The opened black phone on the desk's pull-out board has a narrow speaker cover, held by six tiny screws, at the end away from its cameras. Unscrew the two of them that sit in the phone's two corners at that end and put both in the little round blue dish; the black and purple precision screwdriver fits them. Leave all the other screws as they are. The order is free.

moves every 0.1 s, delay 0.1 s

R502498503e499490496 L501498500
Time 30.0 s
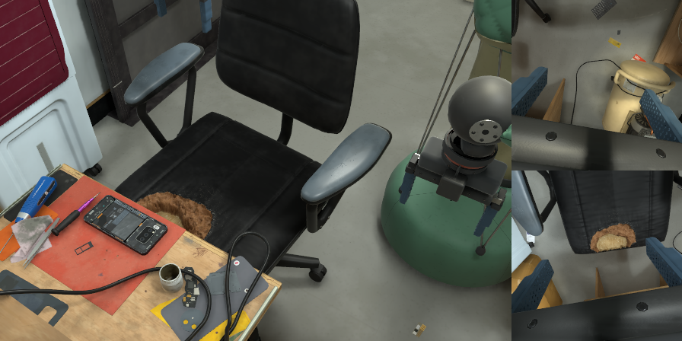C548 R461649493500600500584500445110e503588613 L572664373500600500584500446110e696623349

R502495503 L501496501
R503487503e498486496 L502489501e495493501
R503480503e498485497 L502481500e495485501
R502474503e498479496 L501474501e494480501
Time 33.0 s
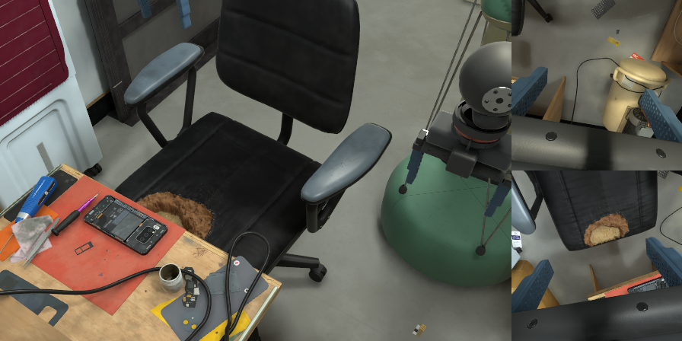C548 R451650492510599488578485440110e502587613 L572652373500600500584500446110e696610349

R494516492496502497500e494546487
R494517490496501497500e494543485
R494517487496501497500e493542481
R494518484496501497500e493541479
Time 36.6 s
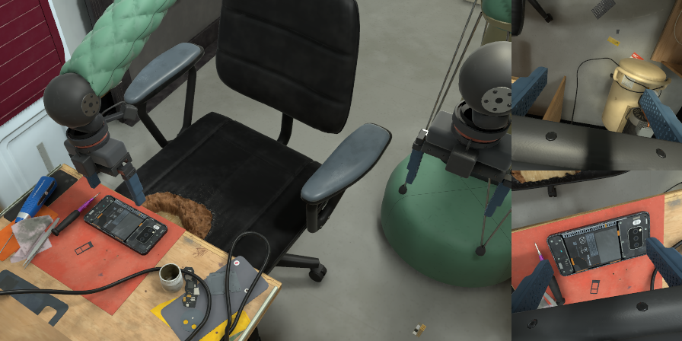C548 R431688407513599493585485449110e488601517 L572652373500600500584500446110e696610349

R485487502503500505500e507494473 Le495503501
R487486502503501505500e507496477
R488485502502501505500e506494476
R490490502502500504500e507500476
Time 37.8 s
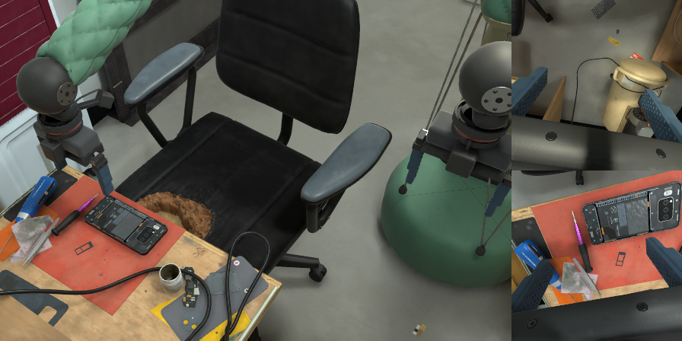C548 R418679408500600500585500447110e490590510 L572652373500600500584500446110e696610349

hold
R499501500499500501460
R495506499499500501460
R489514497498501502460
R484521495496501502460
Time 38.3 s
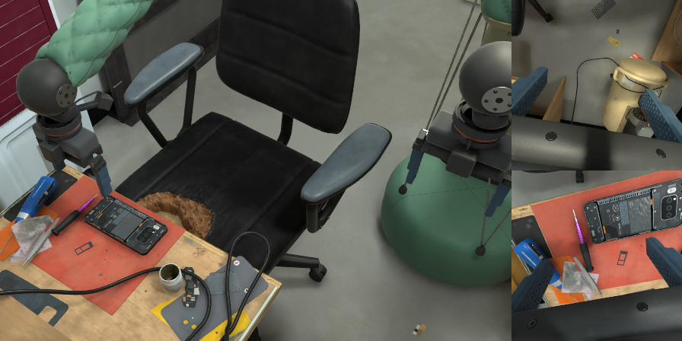C548 R417681408500600499585500447109e490592509 L572652373500600500584500446110e696610349

R480526496496501503460
R480526496496501503460e517534459
R486523497496501503476
R492518498497501503500
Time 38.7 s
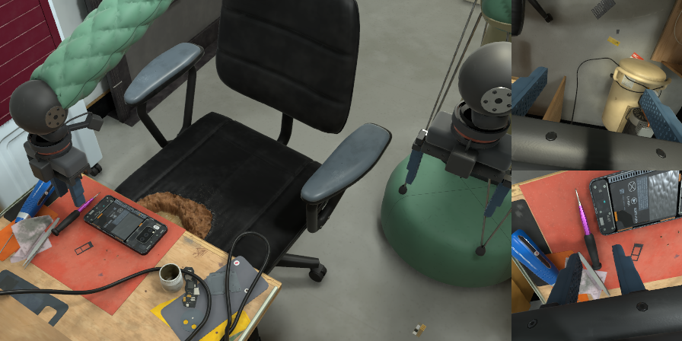C548 R407693405496600493584499445023e494603499 L572652373500600500584500446110e696610349

R497512501
R501505501
R502501501
hold
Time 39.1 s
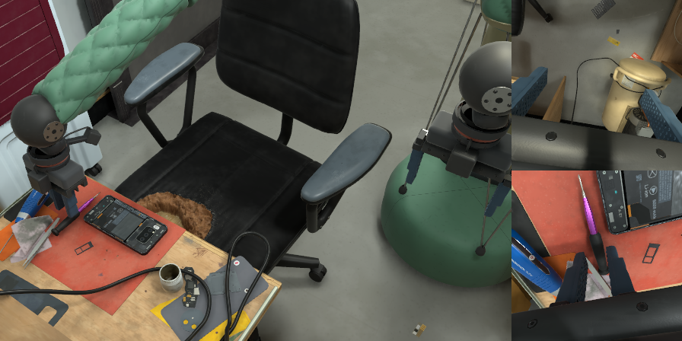C548 R406699404495599491583500445024e495606498 L572652373500600500584500446110e696610349

R503497501
hold
hold
R503498502
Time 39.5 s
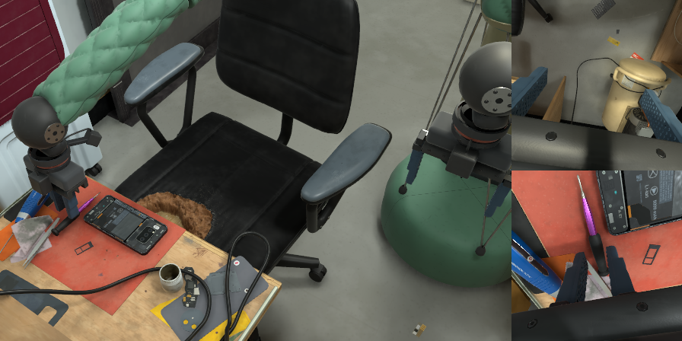C548 R406699404494599491583500445024e495606497 L572652373500600500584500446110e696610349

R503500502
R503504502
R503506501
R503507501
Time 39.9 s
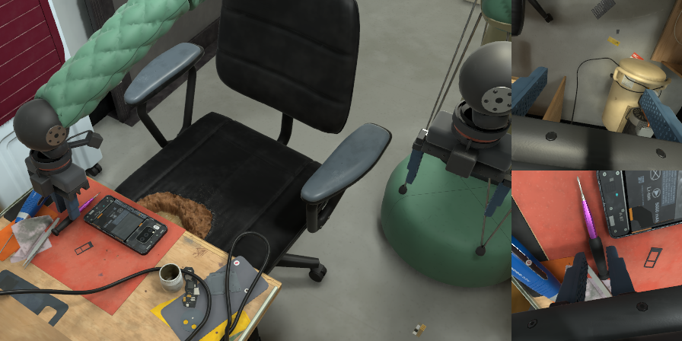C548 R406702404495599491583500445024e495608496 L572652373500600500584500446110e696610349

R503507502
R503505503
R503502502
hold
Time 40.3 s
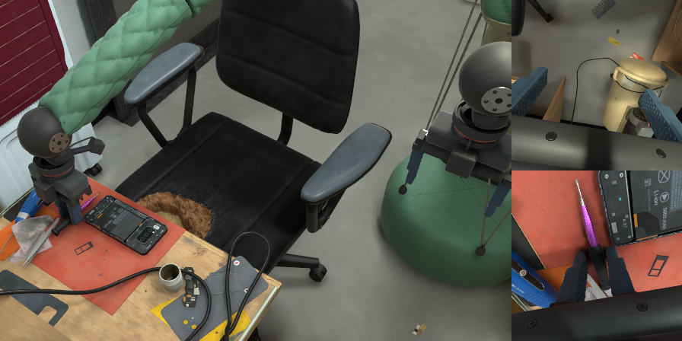C548 R406705405495599491583500445024e496610496 L572652373500600500584500446110e696610349

hold
R503496502500500500476
R503496502
hold
R503496501
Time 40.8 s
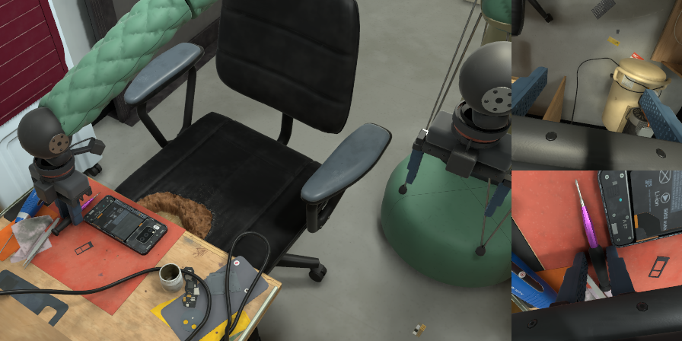C548 R406706405495599491583499445024e496611495 L572652373500600500584500446110e696610349

hold
hold
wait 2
R503492502 L496499503502500502460
R503487502 L488501506504501505460
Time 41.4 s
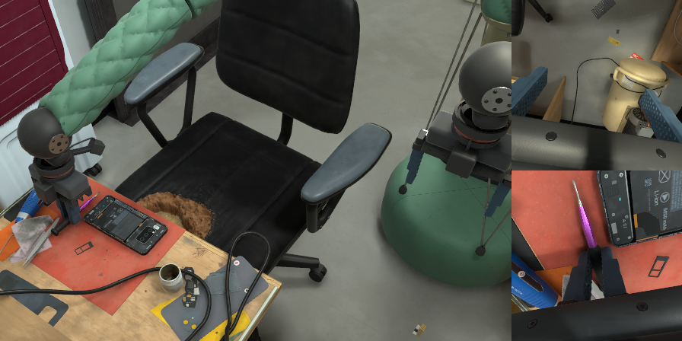C548 R406705404495599491583499445013e496610496 L572652373500600500584500446110e696610349

R504479502 L476503512507501509460
R507474502 L467504516509501513460
R514470504500502500500e497484505 L462504518511502515460
R524468507500503500500 L460504518512502515479
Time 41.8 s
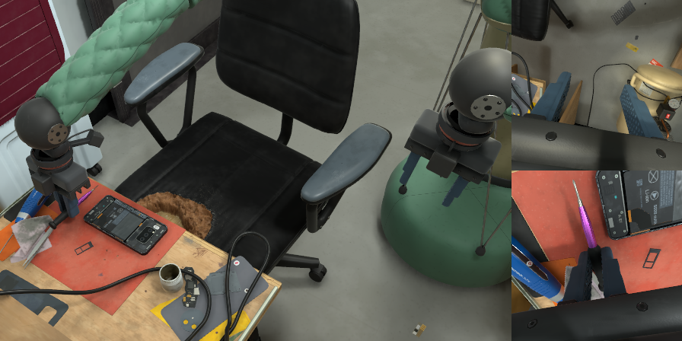C548 R407697405494599491583500444013e492602503 L560654378486598511582518445038e691619352

R534468510500503500500 L461504518512502515500
R540472512500503500500 L462504518511501515500e481530513
R542473512500504500500 L461504518511501516500e480529514
R543473512500504499500 L459504518512502516500
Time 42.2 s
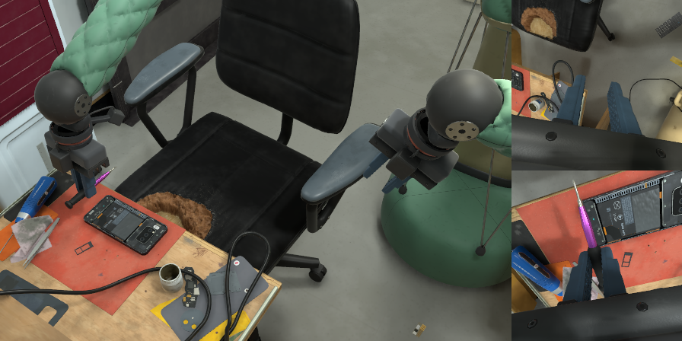C548 R421686409493599491580500440013e487589521 L543656386466590528574544449028e685630356

R543473512501504499500 L459504518512502516500
R543473512501504499500e499484518 L460503518512501516500
R544472512500504499500e499485517 L460502518512501516500
R545471512500504499500e500486518 L460502518512502516500
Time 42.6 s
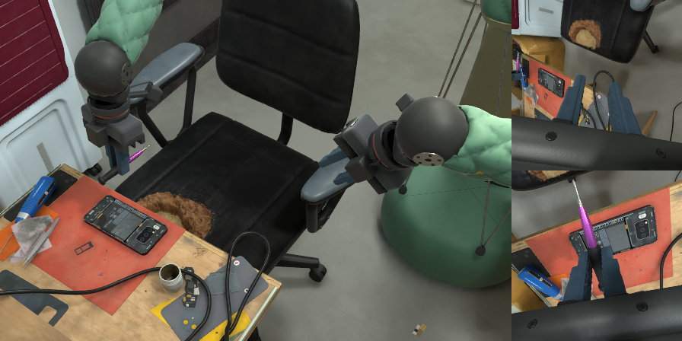C548 R436677413493599492577500436013e486582531 L527658392451576542562564455028e679641362

R542474513501504499500 L461502518512502516500
R539477511501504499500 L461503518512501516500
R528483508 L461502518512501516500
R519488505500502500500 L461501518512501516500
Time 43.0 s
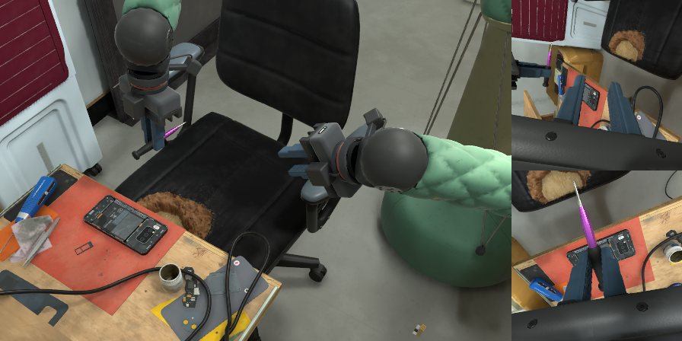C548 R454666418493599492573500432013e486576543 L510659400438555555544583467028e669654373

R509493502 L461501517512501516500e464526541
R504496501 L461502518512501516500e461523544
R502498500 L462501517512501515500
L464501517512501515500
